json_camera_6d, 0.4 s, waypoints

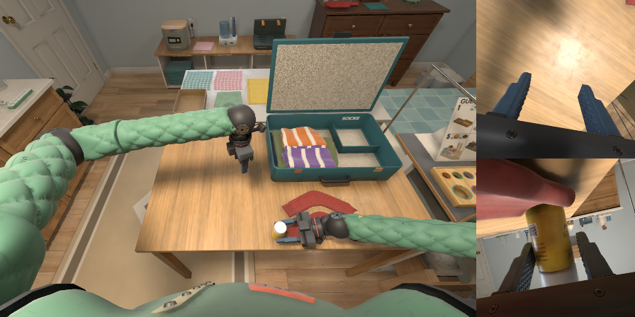R 150 273 765, -94 22 28, 0 79 -62, 51. L 10 16 760, 1 62 79, 35 74 -58, 60. Base. Head 0 52. Camera 1621, -1 -62 -79
{"right": {"position": [0.150, 0.273, 0.765], "rotation": [0.353, 0.577, 0.737, 0.001, 0.787, -0.617], "gripper": 0.051}, "left": {"position": [0.010, 0.016, 0.760], "rotation": [0.937, -0.282, 0.205, 0.348, 0.736, -0.581], "gripper": 0.060}, "base": [0.000, 0.000, 0.000], "head": [-0.001, 0.908]}

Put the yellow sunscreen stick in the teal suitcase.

{"right": {"position": [0.151, 0.273, 0.765], "rotation": [0.355, 0.581, 0.733, 0.000, 0.784, -0.621], "gripper": 0.041}, "left": {"position": [0.010, 0.016, 0.760], "rotation": [0.937, -0.282, 0.205, 0.348, 0.736, -0.581], "gripper": 0.060}, "base": [0.000, 0.000, 0.000], "head": [-0.001, 0.908]}
